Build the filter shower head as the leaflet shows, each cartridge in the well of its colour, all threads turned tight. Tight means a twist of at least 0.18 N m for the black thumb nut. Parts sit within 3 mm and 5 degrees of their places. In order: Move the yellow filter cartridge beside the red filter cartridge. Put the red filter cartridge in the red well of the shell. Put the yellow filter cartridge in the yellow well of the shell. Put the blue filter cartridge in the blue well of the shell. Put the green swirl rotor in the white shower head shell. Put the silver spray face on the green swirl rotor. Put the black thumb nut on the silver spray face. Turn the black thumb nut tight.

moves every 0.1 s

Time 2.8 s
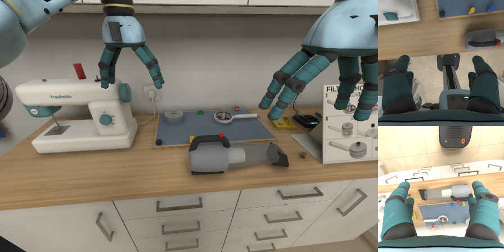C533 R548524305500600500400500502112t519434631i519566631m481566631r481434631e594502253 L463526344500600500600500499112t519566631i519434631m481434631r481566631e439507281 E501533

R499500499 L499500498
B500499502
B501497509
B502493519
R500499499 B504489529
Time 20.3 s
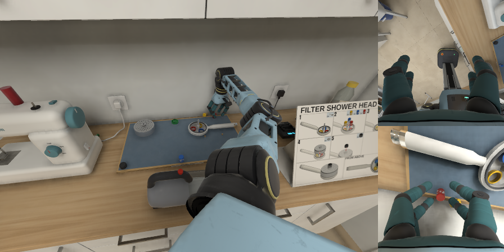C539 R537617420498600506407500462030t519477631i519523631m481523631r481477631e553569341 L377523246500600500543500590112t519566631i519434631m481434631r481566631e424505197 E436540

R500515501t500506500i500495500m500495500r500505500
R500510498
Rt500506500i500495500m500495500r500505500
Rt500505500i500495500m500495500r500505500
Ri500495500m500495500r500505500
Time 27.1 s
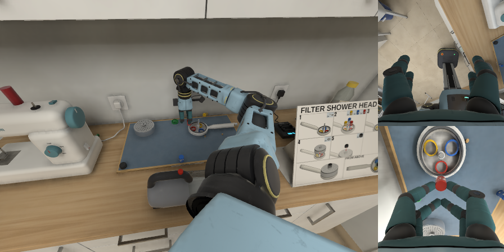C539 R493611396500600500514500401016t519484630i519516631m481506627r481493627e550563344 L377523246500600500543500590112t519566631i519434631m481434631r481566631e424505197 E436540

hold
hold
hold
R508501499e504500498
R514502499
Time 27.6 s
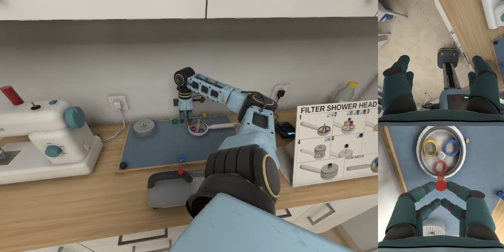C539 R494611396500600500514500401016t519484630i519516631m481506627r481493627e551563344 L377523246500600500543500590112t519566631i519434631m481434631r481566631e424505197 E436540

R518505500
R515507500
R510510499
R505510499
R502509499
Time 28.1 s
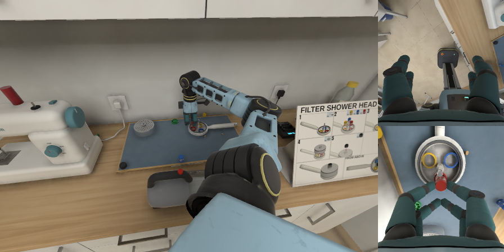C539 R499615396500600500514500401016t519484630i519516631m481506627r481493627e553566342 L377523246500600500543500590112t519566631i519434631m481434631r481566631e424505197 E436540

R501508499
R501508498
R501509498
R500508498
R500507499
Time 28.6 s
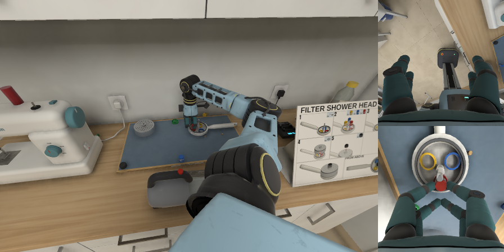C539 R499619396500600500514500401016t519484630i519516631m481506627r481493627e554566342 L377523246500600500543500590112t519566631i519434631m481434631r481566631e424505197 E436540

R500504499
hold
R501500498
hold
hold
hold
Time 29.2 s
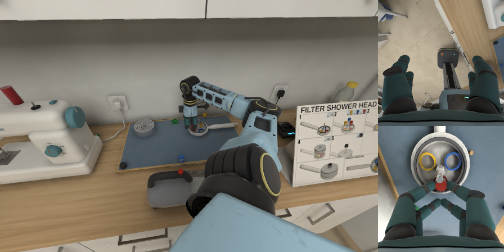C539 R499620396500600500514500401016t519484631i519516631m481506627r481493627e554566342 L377523246500600500543500590112t519566631i519434631m481434631r481566631e424505197 E436540

Rt500505499i500491497m500498499r500502499
Rt500499500i500500501m500501500r500501500
Rt500498500i500502500m500502500r500498500
Rt500496500i500504500m500504500r500496500
Rr500496500
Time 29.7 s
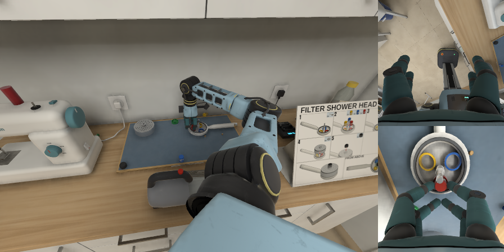C539 R499620396500600500514500401022t519481631i519519631m481509628r481491627e554566342 L377523246500600500543500590112t519566631i519434631m481434631r481566631e424505197 E436540

hold
Rt500500499m500507502r500493502
Rt500501500i500501500m500508503r500492503
R500491499t500500501m500509503r500492503
R500479499t500499501r500494502
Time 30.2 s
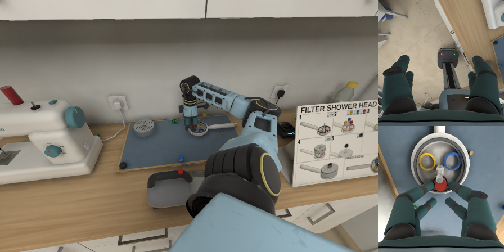C539 R499619396500600500514500401025t519480631i519521631m481517630r481483630e554566342 L377523246500600500543500590112t519566631i519434631m481434631r481566631e424505197 E436540

R502466501501502501500t500498500i500501500m500505501r500495501
R506458504501507501500
R510461508501517501500i500501500
R513473512502529502500m500502500
R515486515503539503500
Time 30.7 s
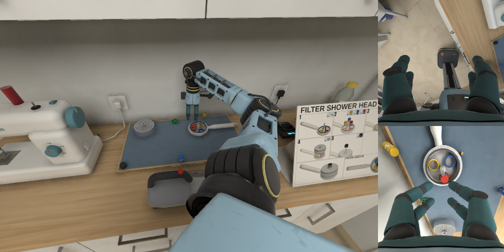C539 R502605399498600502497501400027t519478631i519522631m481521631r481479631e553566342 L377523246500600500543500590112t519566631i519434631m481434631r481566631e424505197 E436540

R517495517504544504500
R518498518504545504500r500499500
R519500518504545503500
R518501518504544503500
R518502517504545504500e501500500
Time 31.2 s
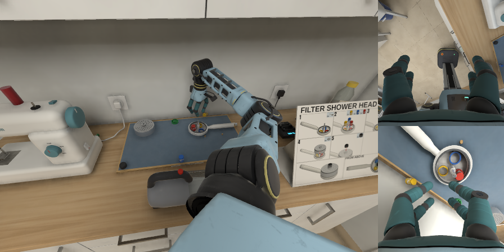C539 R510604408497599510431505428028t519478631i519522631m481522631r481478631e554568341 L377523246500600500543500590112t519566631i519434631m481434631r481566631e424505197 E436540

R518505518504544505500
R519508519505544506500
R521513520507543507500
R522518521510542509500
R520519519511538510500
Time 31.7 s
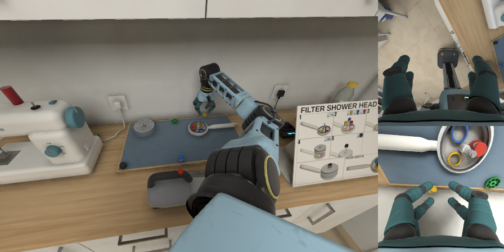C539 R518610418496598521401499485028t519478631i519522631m481522631r481478631e555571340 L377523246500600500543500590112t519566631i519434631m481434631r481566631e424505197 E436540

R517518515510531509500
R511513510508521506500
R506507505505512503500
hold
R501500499
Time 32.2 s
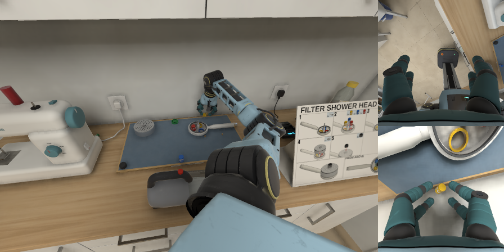C539 R522614422496595531401492510028t519478631i519522631m481522631r481478631e557576337 L377523246500600500543500590112t519566631i519434631m481434631r481566631e424505197 E436540

hold
hold
R501499499
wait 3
R500504501t500505500i500495500m500496500r500504500
R500509503501499500500
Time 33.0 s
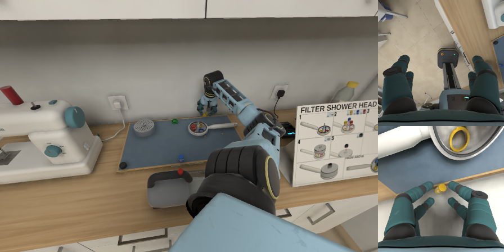C539 R522615422496595531401492510024t519480631i519520631m481521631r481479631e557576337 L377523246500600500543500590112t519566631i519434631m481434631r481566631e424505197 E436540

R500513505501498500500i500495500m500496500r500504500
R500512505t500504500i500496500m500496500r500504500
R500508503501499500500t500501500i500498499m500499500r500501500
Rt500505498i500492497m500493498r500507498
Rt500502499i500497499m500498499r500502499
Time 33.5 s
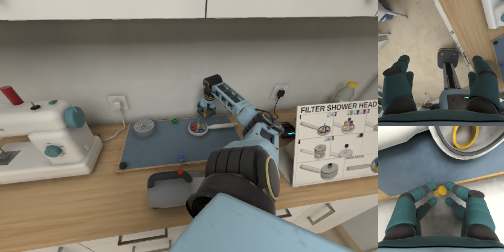C539 R522620424495595532401492508014t519484631i519515630m481517631r481483631e556576337 L377523246500600500543500590112t519566631i519434631m481434631r481566631e424505197 E436540

Rt500505499i500492498m500493498r500508498
Rt500502501i500498501m500498501r500502501
hold
Rt500502501i500499502m500499502r500501502
Rt500503501i500498501m500497501r500503501
Rt500504500i500496500m500496500r500504500
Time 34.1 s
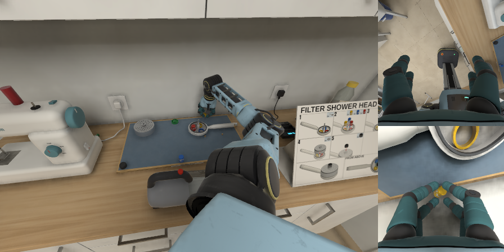C539 R522620424495595532401492508004t519489631i519509631m481512631r481489631e556576337 L377523246500600500543500590112t519566631i519434631m481434631r481566631e424505197 E436540

Rt500505500i500495500m500495500r500505500
Rt500505500m500495500r500505500
Rm500496500r500505500
R500502499t500503499i500496499m500497499r500503499
R500504499t500505498i500493497m500494497r500506497
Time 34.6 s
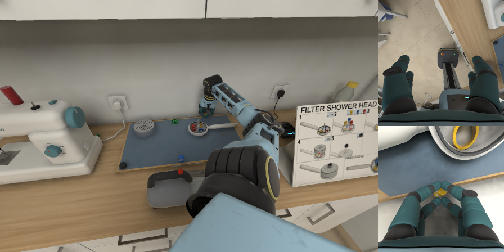C539 R522620424495595532401492508000t519494632i519507632m481507631r481493632e556576337 L377523246500600500543500590112t519566631i519434631m481434631r481566631e424505197 E436540

R500506499i500492497
R500505498m500494498
hold
R501503498
Rt500504498i500494497m500495498
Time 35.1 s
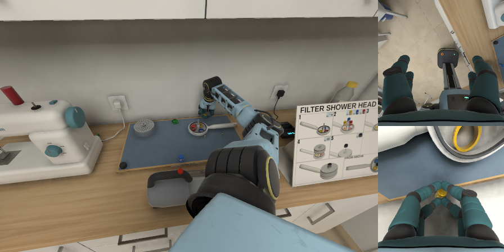C539 R521621425495594532401492508000t519494631i519506632m481507631r481494631e556577338 L377523246500600500543500590112t519566631i519434631m481434631r481566631e424505198 E436540

Rt500503498
hold
hold
hold
R500502497i500495498r500504499
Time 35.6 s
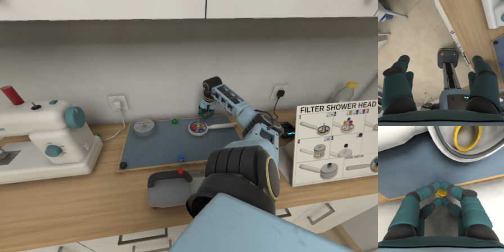C539 R521621425495594533401492508000t519494631i519506631m481507631r481494630e556577338 L377523246500600500543500590112t519566631i519434631m481434631r481566631e424505198 E436540

R499501495499499500500m500495498
R498500493496497499500t500503499
R498500491492494497500
R498499490490492496500
R498499489490492496500i500496498r500505498
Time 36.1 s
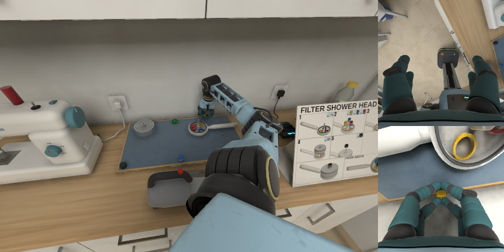C539 R521621422497597525400496501000t519493631i519506631m481507631r481494631e555575338 L377523246500600500543500590112t519566631i519434631m481434631r481566631e424505198 E436540

R499499488491492497500
R499498489492492498500
R499498492494494499500t500502499
R500497496
R500496498
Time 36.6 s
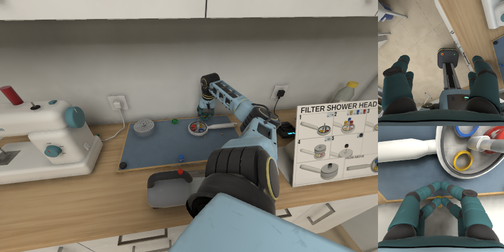C539 R520621418497599516400498493000t519493631i519506631m481507631r481494631e554572340 L377523246500600500543500590112t519566631i519434631m481434631r481566631e424505197 E436540

R501495499
R501493498i500496498
R500492498500501500500
R499491498498507500500t500499499i500500499m500499499r500501499
R498491499496514500500t500492500i500508500m500506500r500494500
